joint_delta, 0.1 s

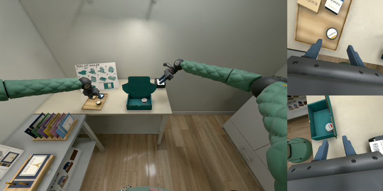R joints 81 42 -91 82 119 -59 -62, 906 -152 1026, 0 64 -77, 100 0 0, 40. L joints 92 62 -114 102 74 -56 47, 794 431 920, 26 0 -97, 1 -100 0, 71. Torso joints 779. Base. Head 0 42. Camera 149 2 1544, 74 0 -68, 0 -100 0

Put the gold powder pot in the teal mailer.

R504500496499504500498500 L509508491496506503487500 T497 B500500500 E501500
